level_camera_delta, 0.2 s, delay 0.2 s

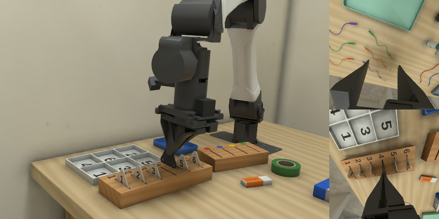R 21 236 667, -2 100 -2, 78 3 62, 1. L 382 190 297, 1 100 0, 71 -1 -70, 75. Camera 311, 1 23 97, 100 -4 0

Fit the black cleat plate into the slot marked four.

R499505498500500500499 L500500500
